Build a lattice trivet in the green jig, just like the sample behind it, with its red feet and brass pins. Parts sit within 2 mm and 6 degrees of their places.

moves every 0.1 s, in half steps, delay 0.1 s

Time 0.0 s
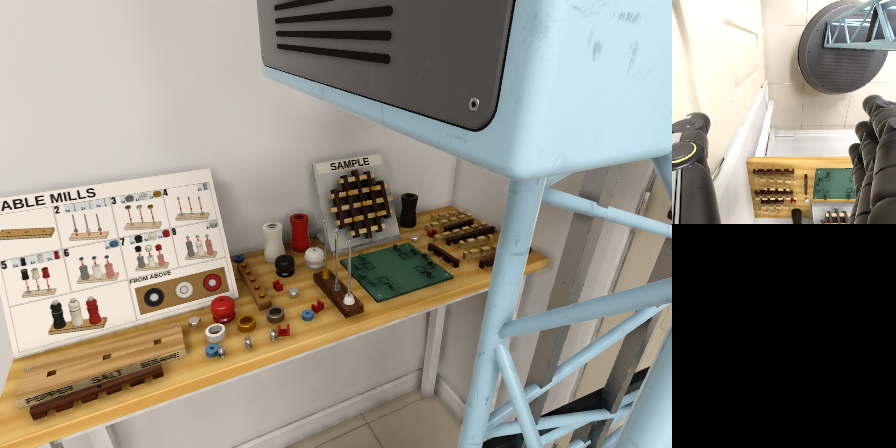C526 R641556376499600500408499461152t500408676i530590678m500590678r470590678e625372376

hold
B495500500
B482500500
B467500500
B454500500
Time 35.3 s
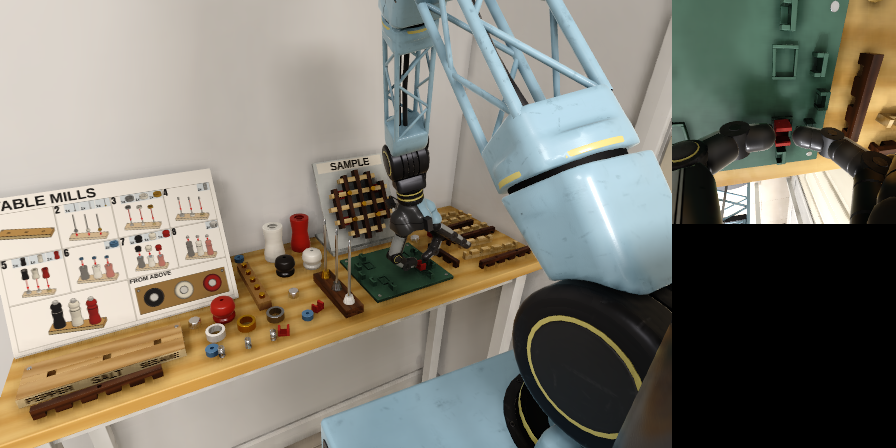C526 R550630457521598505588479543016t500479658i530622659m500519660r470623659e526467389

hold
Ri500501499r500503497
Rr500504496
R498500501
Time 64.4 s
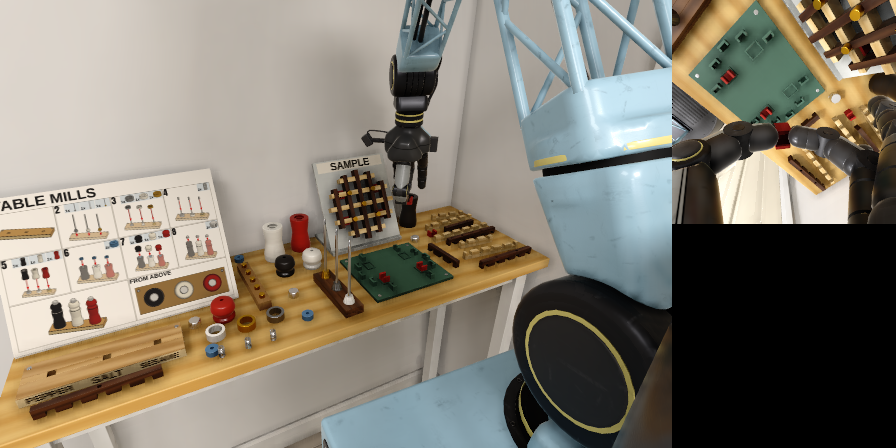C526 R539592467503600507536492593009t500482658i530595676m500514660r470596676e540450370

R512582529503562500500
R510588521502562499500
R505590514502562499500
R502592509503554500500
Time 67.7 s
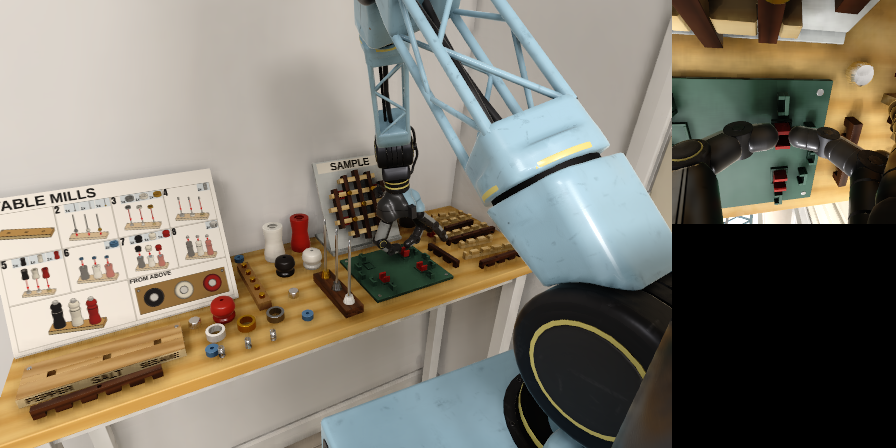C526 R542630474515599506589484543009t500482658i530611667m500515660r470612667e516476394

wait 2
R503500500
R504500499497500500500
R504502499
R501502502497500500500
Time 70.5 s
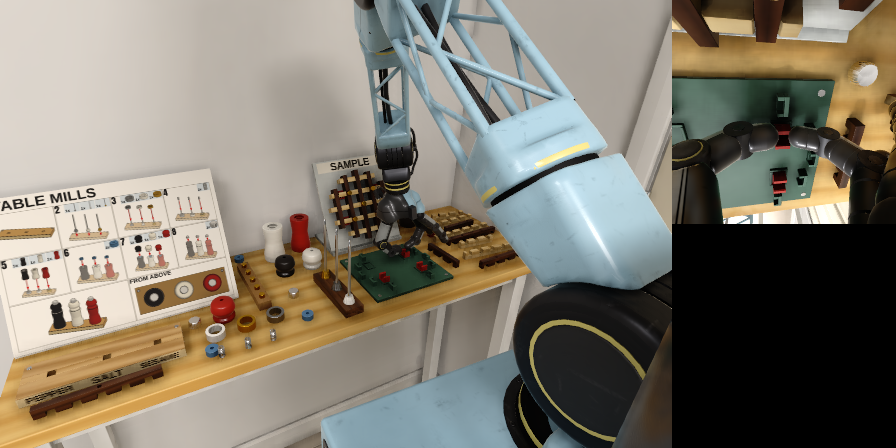C526 R542632474515599504589485544009t500482658i530611667m500515660r470612667e516477396

Rt500503498i500503498m500495497r500503498
Rt500501500i500501500m500499500r500501500
Rt500499500i500499500m500501500r500499500
Ri500498501r500498501
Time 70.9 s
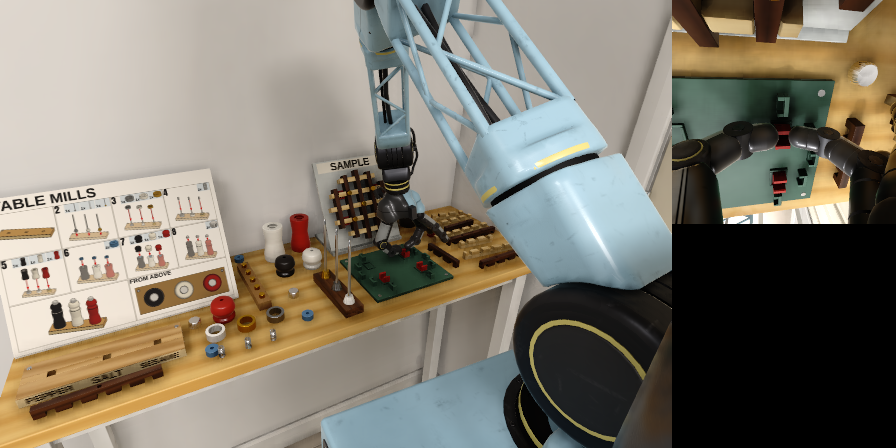C526 R542631474515599504589485544009t500482658i530613666m500515660r470614666e516477396

Rt500498500m500502500
Rt500498500
Rt500498500m500502500
hold
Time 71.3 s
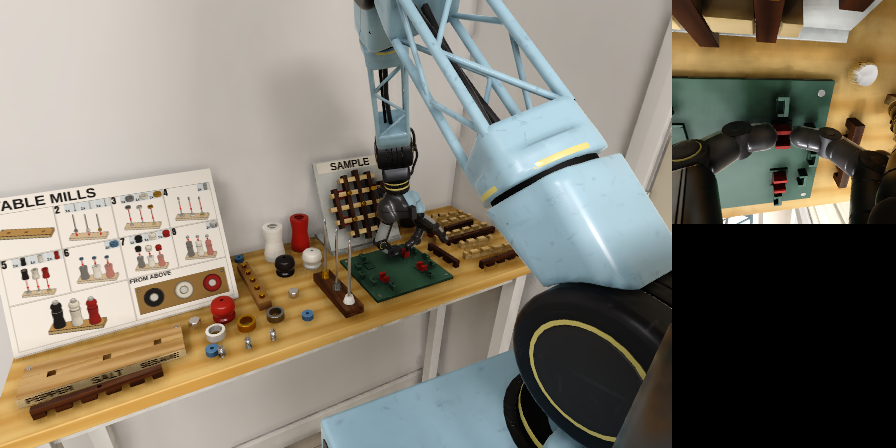C526 R542632474515599504589485544012t500481658i530610667m500516660r470611667e516477396

Ri500507495r500506496
Ri500509494m500501500r500510493
Ri500511492r500510492
Rr500507494
Ri500506495r500504496
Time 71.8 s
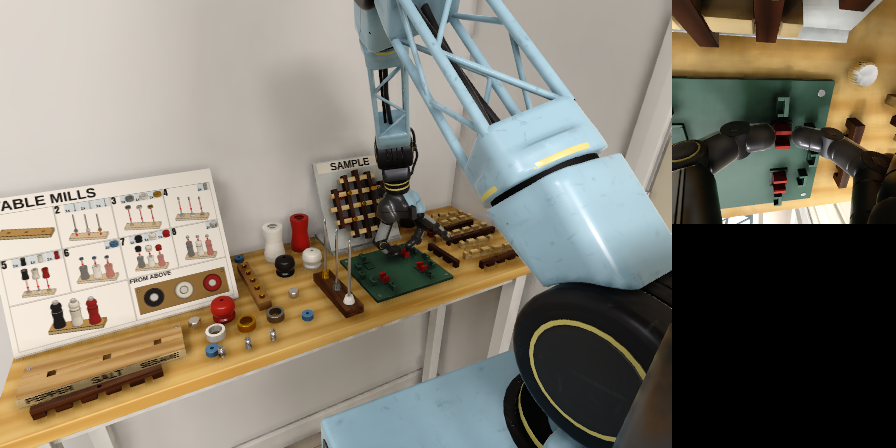C526 R542632474515599504589485544015t500480658i530620661m500518660r470621660e516477396

R500494500t500497500m500503500r500503497
R500480500t500495500m500505500
R509464508
R525450526498502501500
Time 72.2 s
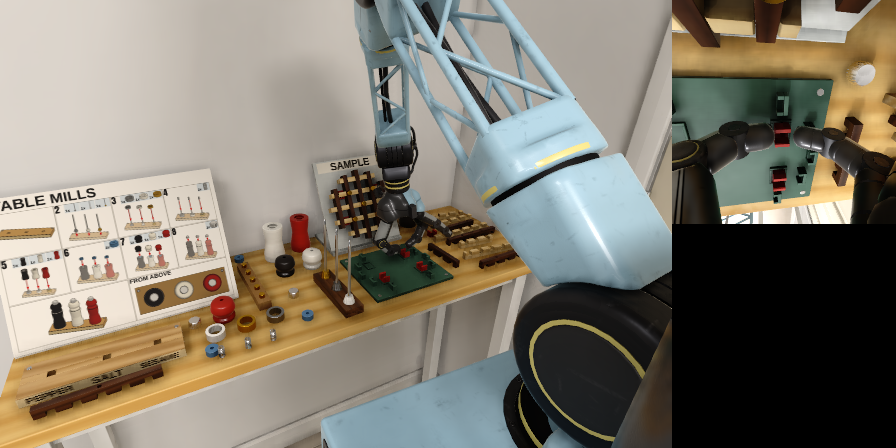C526 R542629475515599504589485544021t500477658i530624657m500521660r470624657e517475394

R544450547497506503500r500501500
R559462568495508504500
R570482580495508504500
R574498584497508505500
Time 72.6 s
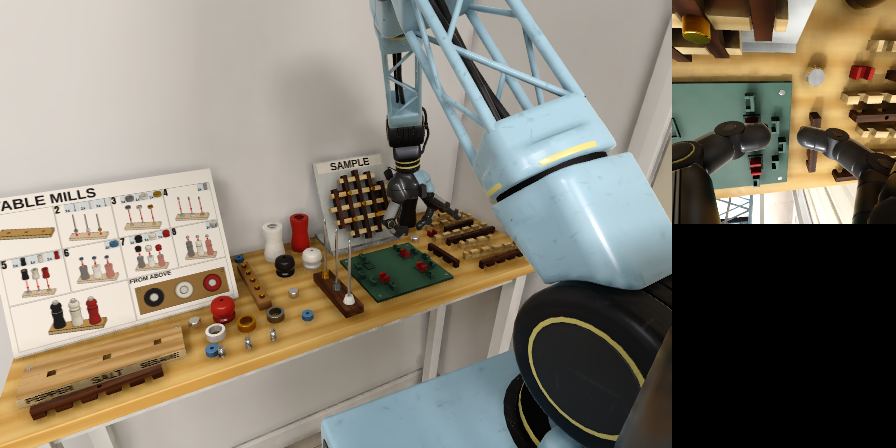C526 R550620483514599502590487541025t500475657i530624657m500523660r470626656e522476397

R571510579498510504500
R565524571500508503500
R549536556500506503500
R528540532
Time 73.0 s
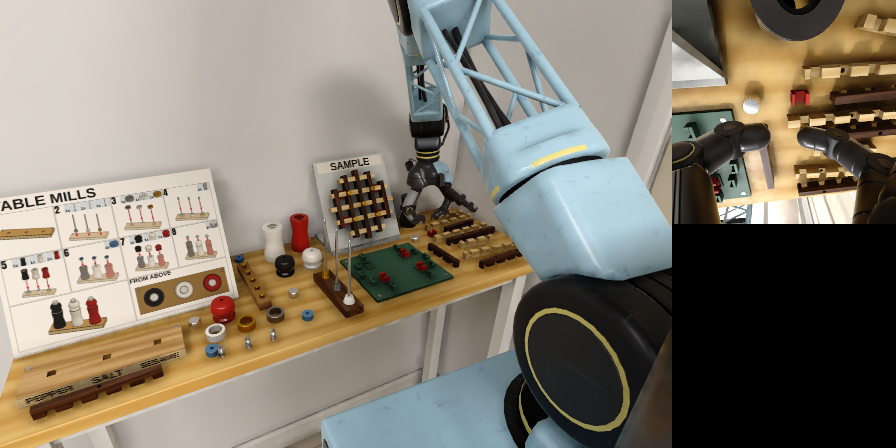C526 R566623502511599498593490535025t500475657i530624657m500523660r470625657e534490412

R509532511
hold
hold
hold
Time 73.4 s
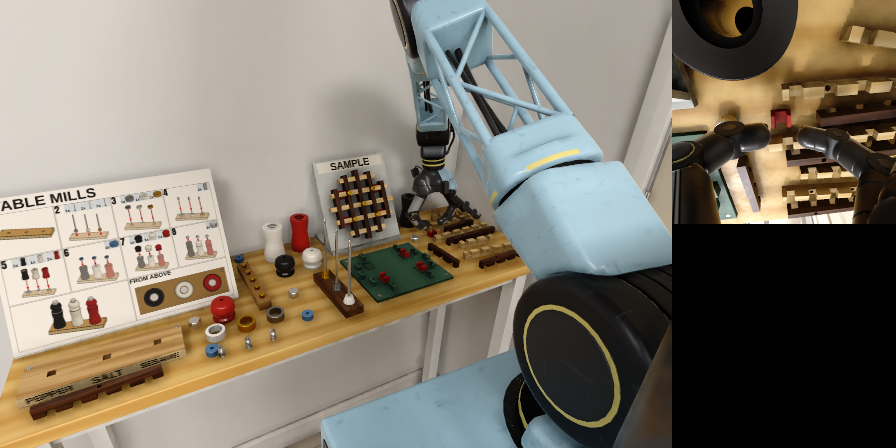C526 R568629504510599498594491534025t500475657i530624657m500523660r470625657e536493415

R500500500
R500504500
R500512500502500499500
R498520501504502499500
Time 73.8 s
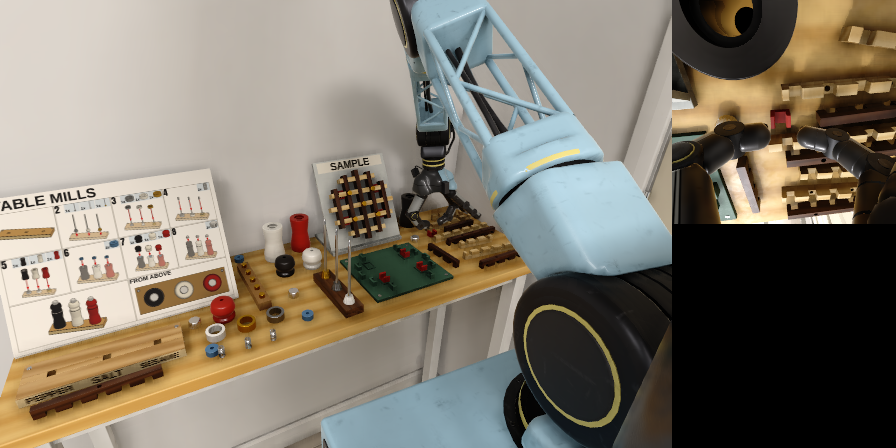C526 R568629504510599499594491534025t500475657i530624657m500523660r470625657e535493415

R497524500
R500520500
hold
hold
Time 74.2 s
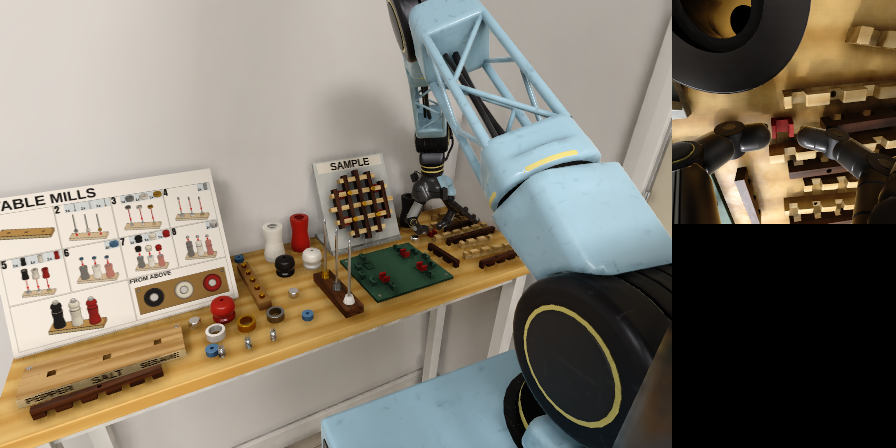C526 R568633505511599500594490533025t500475657i530624657m500523660r470625657e535495416

hold
Rt500503500m500497500
Rt500506500m500495500
hold
Rm500495500
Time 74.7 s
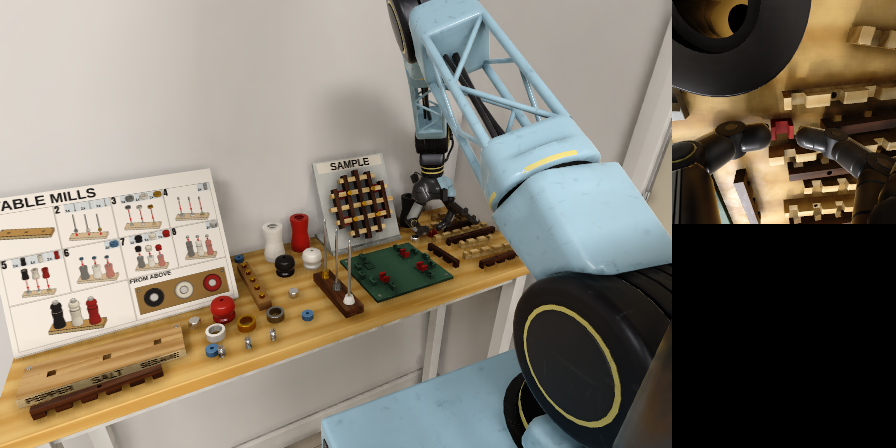C526 R568633505511599501594490533019t500478657i530624657m500520660r470625657e535495416

Rt500503500m500499500
Rt500499499i500500501m500497498r500499501
Rt500501498i500495504m500494497r500496503
Rt500503497i500493506m500491495r500492507
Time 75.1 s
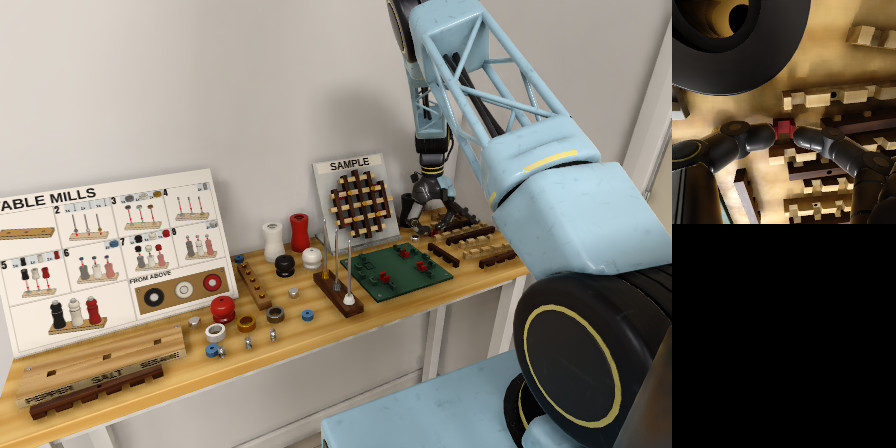C526 R568633505511599501594490533016t500480658i530625657m500519660r470625657e535495416

Ri500490509m500492497r500492507
Rt500505498i500493505m500492497r500492506
Ri500495504r500492506
Ri500494504r500492506
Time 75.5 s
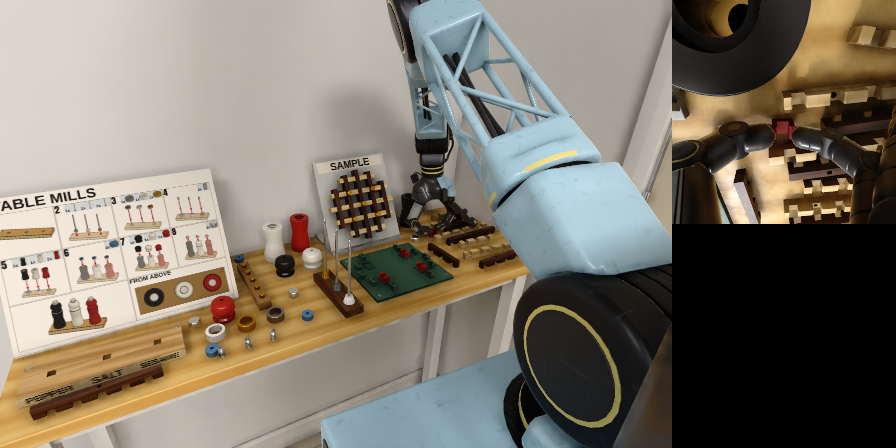C526 R568633505511599501594490533016t500479657i530613666m500518660r470616664e535495416

R499496498i500493504r500492505
R499482498
R495468488500506500500t500506498i500495503m500491496r500496502
R487454466500520500500i500494503r500495503
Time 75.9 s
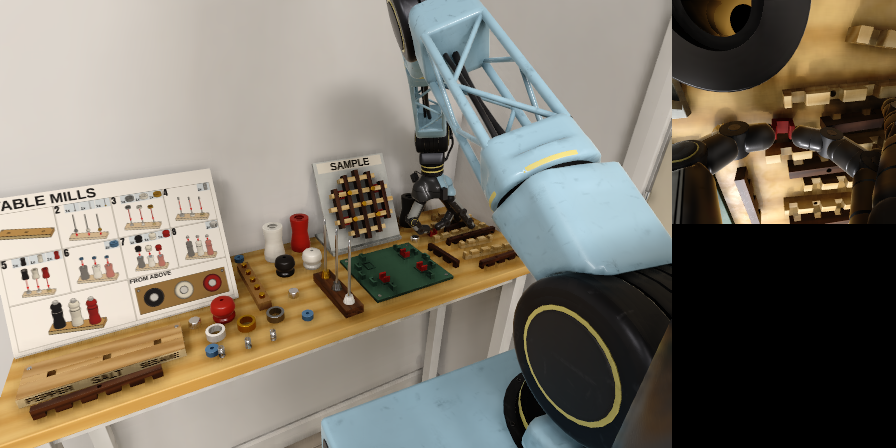C526 R568632504511599501594490533016t500479657i530605671m500518660r470607671e535494415

R474454446500534500500i500494503r500494503
R466466431500546500500
R464484425498554501500i500496502r500496502
R463494424498556501500i500496502r500496502
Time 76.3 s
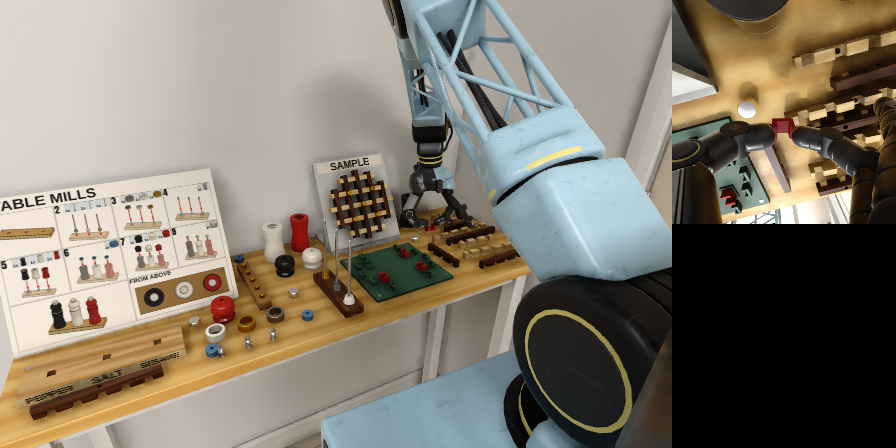C526 R563623492510599498599490506015t500479658i530599674m500518660r470600674e526483405

R463498424498556501500
R457498426497556500500
R449500430497556500500i500498500r500497501
R442500437497554500500
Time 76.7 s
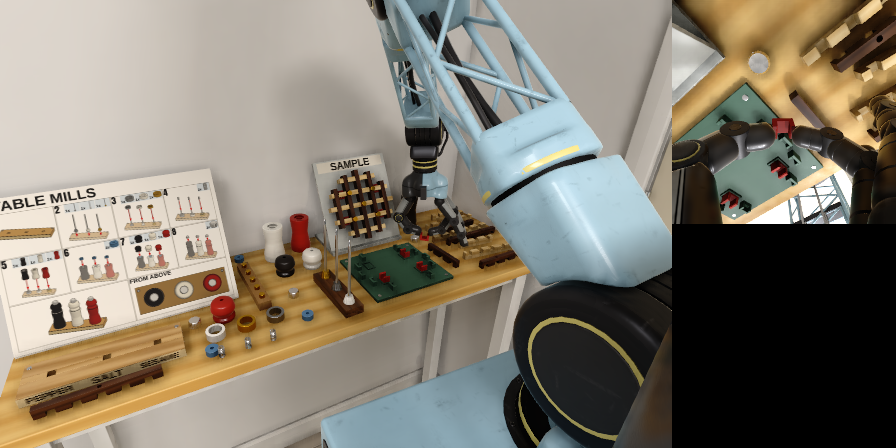C526 R554622476508599494593490465015t500479658i530596676m500518660r470597675e516478397

R434500443498554501500
R428502454500556500500
R422502465499556498500
R418502476497554500500
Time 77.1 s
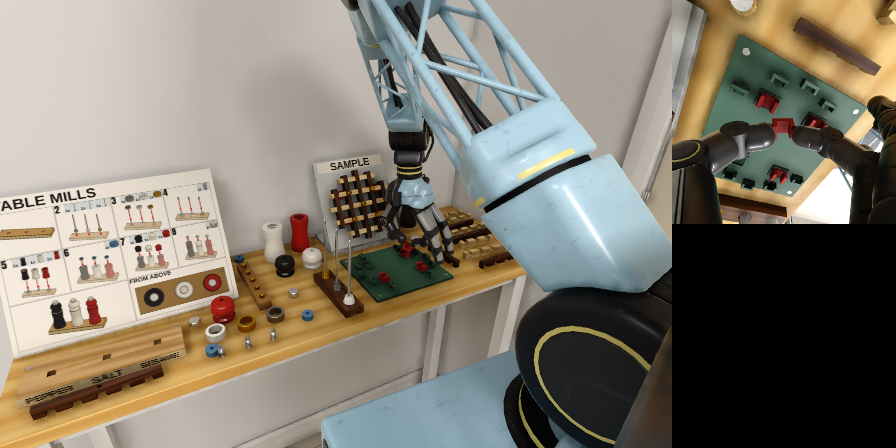C526 R540622465505600492571491430015t500479658i530594676m500518660r470595676e504477389

R418506482498552501500
R419512483498546501500
R430520484498536501500
R458528491500518500500
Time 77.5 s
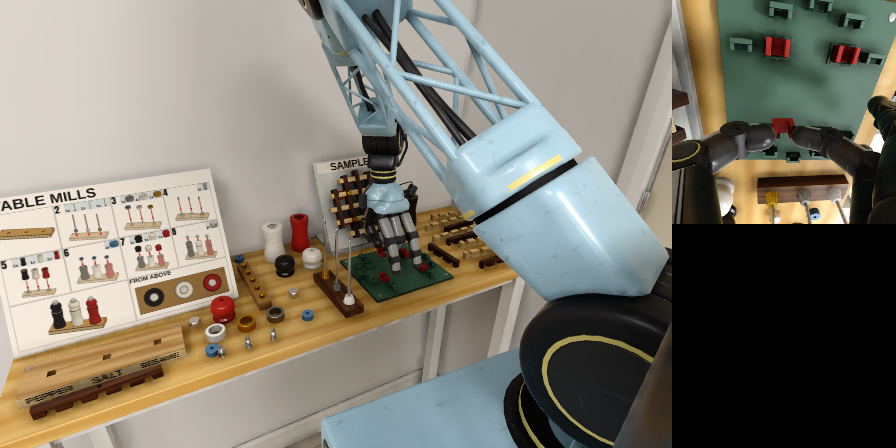C526 R525624461502599490545490411015t500479658i530594676m500518660r470595676e496480385

R485526498500506500500
R497514500
hold
R500500500
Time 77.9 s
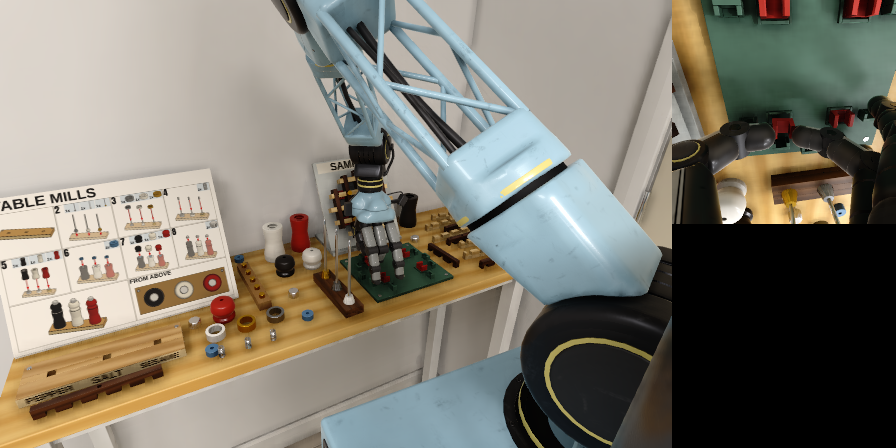C526 R519628460502599489537489408015t500479658i530594676m500518660r470595676e492483385

hold
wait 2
R501500502500494500500
R502502506498488501500
R501506504498488501500
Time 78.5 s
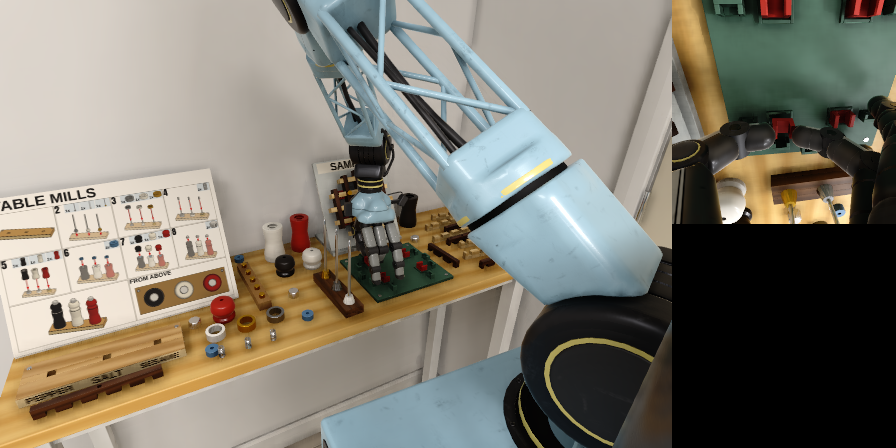C526 R519628460502599489539489409015t500479658i530594676m500518660r470595676e493483385

R500510503
R499510498
R500508500
R502506499
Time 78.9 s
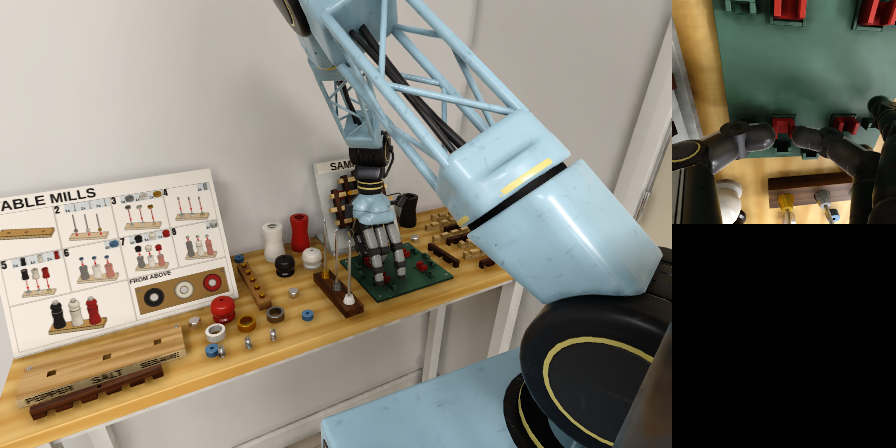C526 R519630461501599489543489410015t500479658i530594676m500518660r470595676e493484387

hold
R500500500
hold
hold
hold
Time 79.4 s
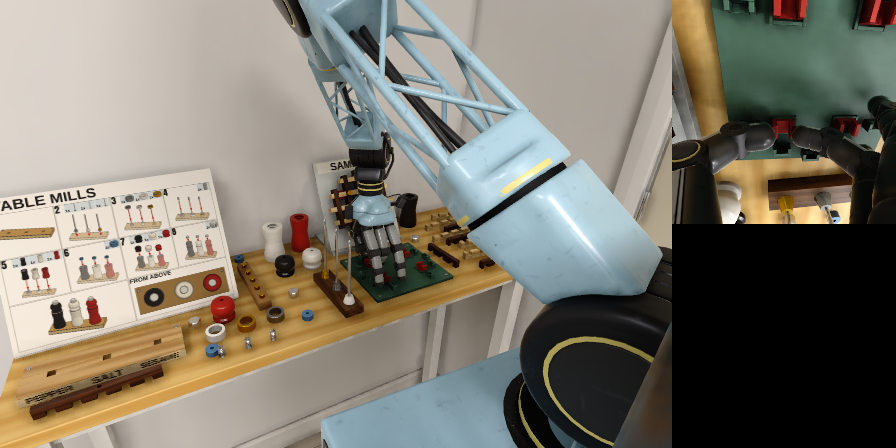C526 R519631461501599489543489410015t500479658i530594676m500518661r470595676e493484387

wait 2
Rt500503498m500494497
Rt500501500m500499500
Rt500499500m500501500
hold
Rt500498500m500502500
Rt500497500m500502500
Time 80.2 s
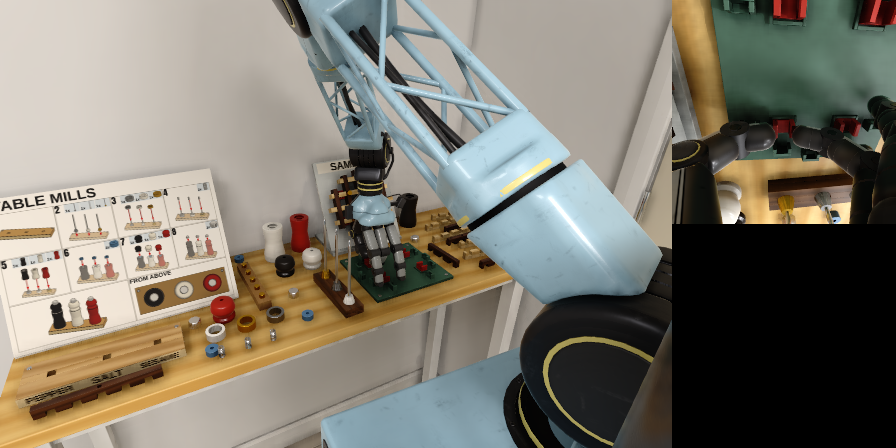C526 R519631461501599489543489410016t500479658i530594676m500518661r470595676e493484387

Rt500495500i500502499m500504500r500502499
hold
Rt500495501
hold
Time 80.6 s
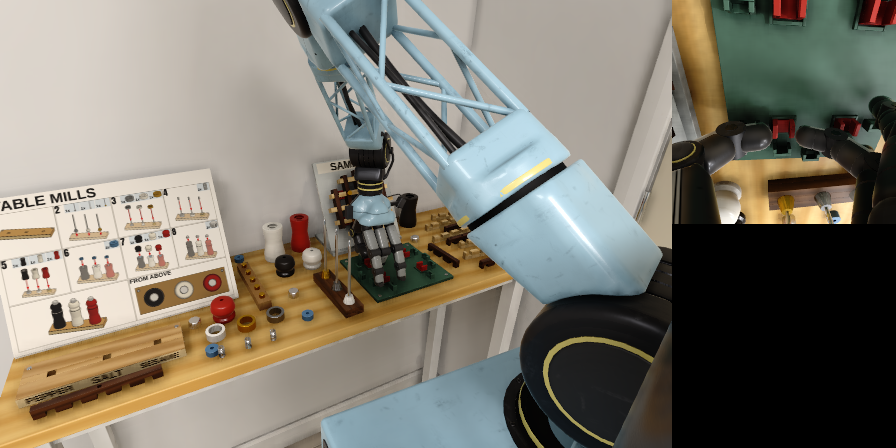C526 R519631461501599489543489410023t500476657i530595675m500522661r470596676e493484387

hold
hold
R503488500t500501501i500529482m500498499r500528481
R511476501t500505500m500494499
R540472503502502499500t500506500
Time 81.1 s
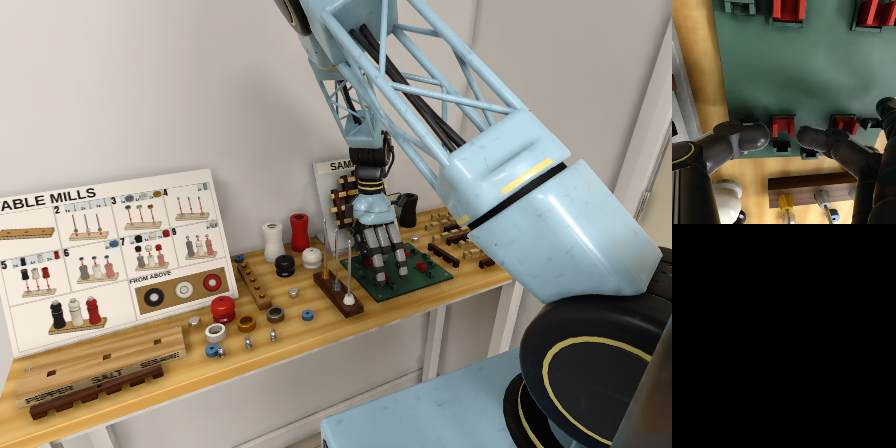C526 R520628461501599489543489410023t500475658i530617664m500521660r470616664e494483386

R571478505r500509493
R594486508502502499500t500504500
R604494510502504499500t500499500m500499500
R607500510503504497500t500502498i500499501m500494497r500496504
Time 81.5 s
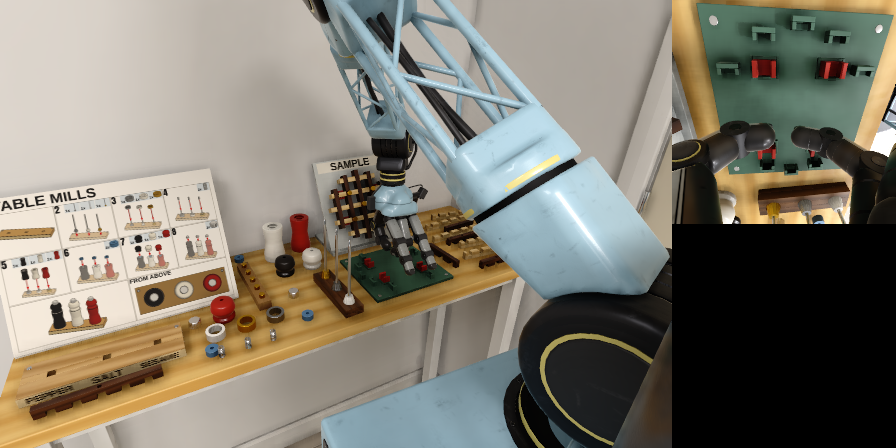C526 R535625462502599490542490410014t500480658i530623658m500517660r470625656e499480388

R607500513504504499500t500501500i500501499m500499500r500500501
R607498516506504498500t500502499m500498499r500499501
R605498520505506496500t500504499i500497502m500495499r500496503
R603500524t500501500i500502498m500502501r500501499
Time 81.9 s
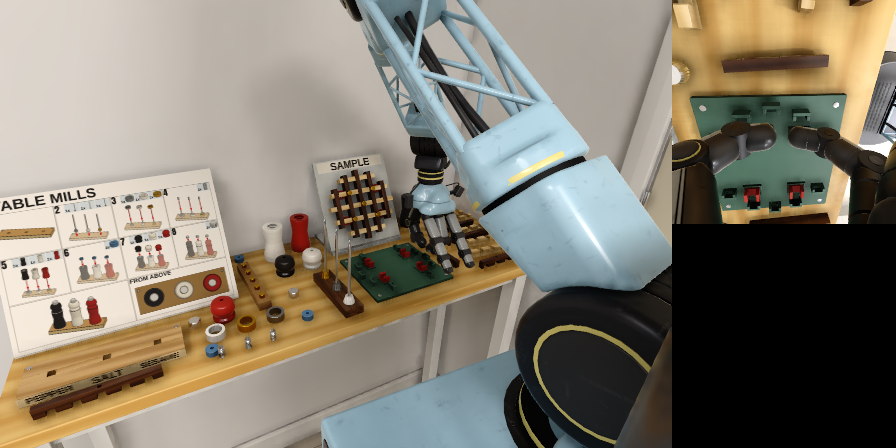C526 R560625466503600493538492408009t500481657i530622660m500514659r470621660e512480396

R603502527503504497500t500500501i500504496r500505496
R604500528506504498500i500505496r500503497
R602498528506504498500i500505496r500504496
R600498529505504496500i500504496
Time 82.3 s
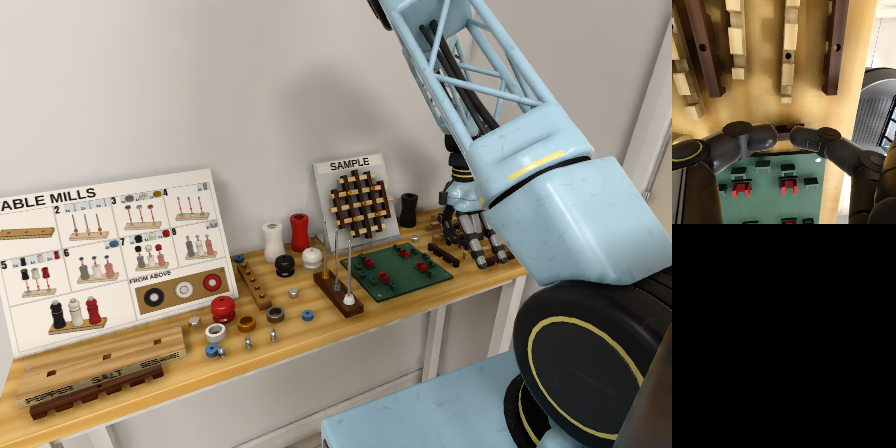C526 R582625472504600496536494407011t500482658i530623659m500516660r470622659e524483404

R600500532503504497500i500502498
R594502529503504497500i500502498
R583506525i500503497
R555512518
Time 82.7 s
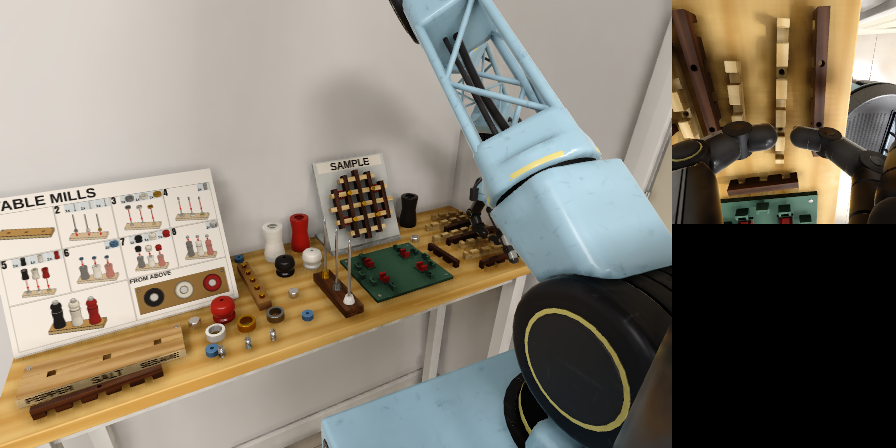C526 R602625478506600497533495406012t500481658i530622659m500516660r470625657e535488411

R530516511
R511510504
R503504500
hold
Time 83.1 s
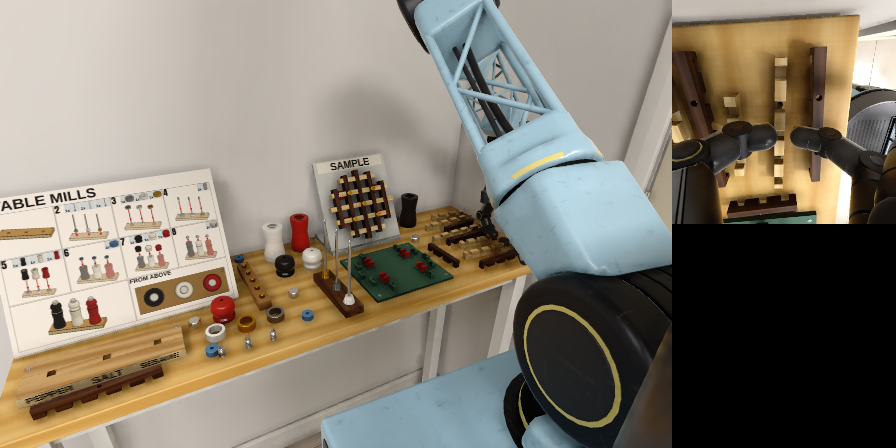C526 R606628480506600497533495406012t500481658i530622659m500516660r470625657e538490414

R499500498502502499500
hold
hold
R501508504500496500500
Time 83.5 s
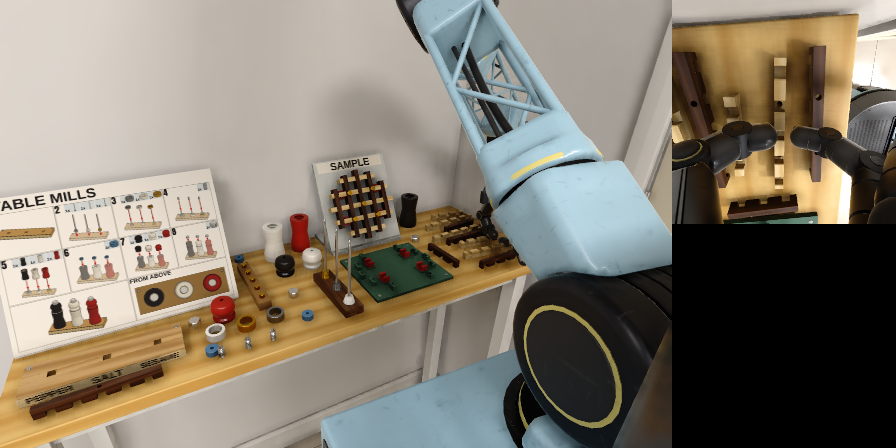C526 R606628480506600498532496405012t500481658i530622659m500516660r470625657e538490413

R502516509
R502522506500496500500
R501520502
hold
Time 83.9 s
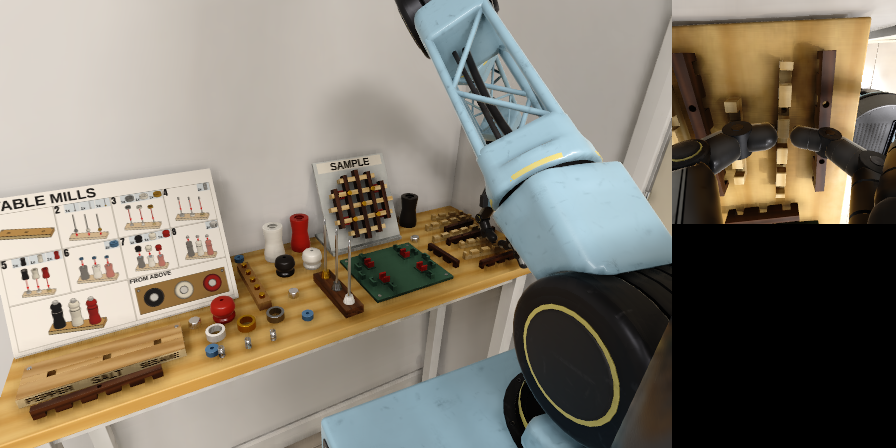C526 R606631481506600498535496406012t500481658i530622659m500516660r470625657e539492415

R500504500
hold
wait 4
R497500500
hold
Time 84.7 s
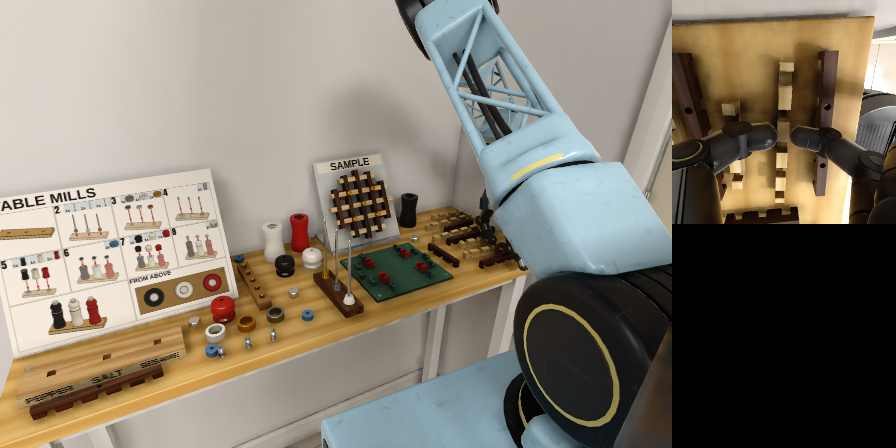C526 R606632481506600498535496406012t500481658i530622659m500516660r470625657e539493415

hold
hold
R501500502t500502500i500503498m500499500
R503500500t500505500m500496500
hold
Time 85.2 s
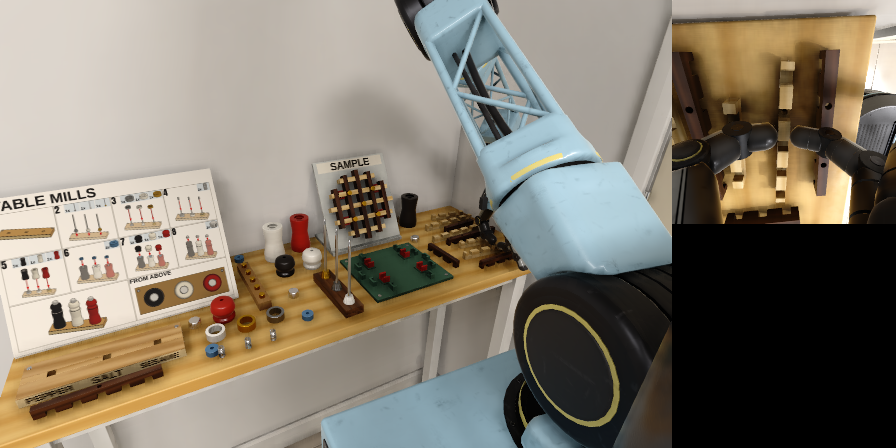C526 R606632481506600498535496406009t500483658i530623658m500515660r470625657e539493415

Rt500505500m500496500
Rt500501500m500495500
R500498500t500502498i500498502m500495498r500498502
R497486500i500495504r500495505
